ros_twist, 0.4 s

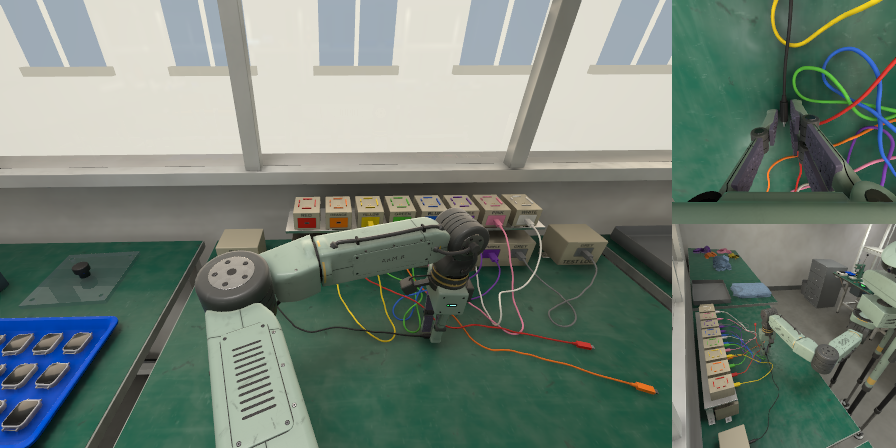R 711 -73 26, 0 0 -100, 97 22 0, 16. Base. Camera 243 22 567, 82 21 -54, 25 -97 0

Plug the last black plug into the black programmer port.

twist: {linear: {x: -0.003, y: 0.011, z: -0.014}, angular: {x: 0.00, y: 0.00, z: 0.00}}
gripper: {position: 0.016}
cmd_vel: {linear: {x: 0.000, y: 0.000}, angular: {z: 0.000}}
